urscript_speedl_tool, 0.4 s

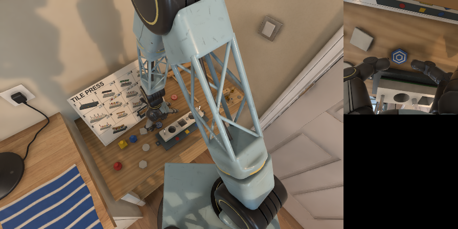R -71 816 444, 3 100 1, 66 -3 75, 42, tips 0 -34 158, 30 124 157, 0 31 160, -30 120 161. Base. Head 1 59. Camera 1646, 0 85 52, 100 0 0

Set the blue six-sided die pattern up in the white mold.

speedl(in_tool([0.000, -0.001, 0.008, 0.00, 0.00, 0.00]), a=5)
rq_move(184)
set_thumb([0.000, 0.000, 0.000])
set_index([0.000, 0.000, 0.000])
set_middle([0.000, 0.000, 0.000])
set_ring([0.000, 0.002, -0.003])
set_base([0.000, 0.000, 0.000])
set_head([0.00, 0.00])
